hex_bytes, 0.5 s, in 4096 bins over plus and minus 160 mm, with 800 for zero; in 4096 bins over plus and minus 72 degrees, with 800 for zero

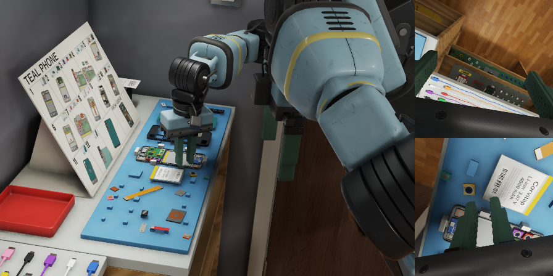R -5 693 1258, 0 100 1, -90 0 -45, 17. L 129 409 784, 0 100 0, 10 0 -99, 110. Base. Camera 744, 3 45 89, 100 -7 0

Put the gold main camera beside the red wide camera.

8F675B88A80B7F896CD86800800800800800800000800800800
